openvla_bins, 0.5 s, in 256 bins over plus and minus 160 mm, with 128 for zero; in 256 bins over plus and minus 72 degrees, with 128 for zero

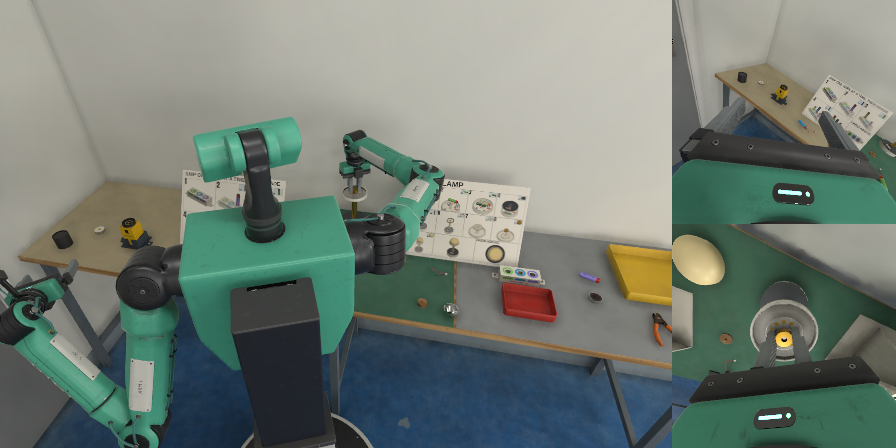R 73 -137 1671, 1 78 63, 94 -22 26, 23. L -735 124 1097, -24 -42 87, 94 -33 9, 110. Base. Camera 1945, -2 -78 -62

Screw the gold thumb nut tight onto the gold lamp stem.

128 133 132 128 159 153 1 128 128 128 128 128 128 255 128 128 128
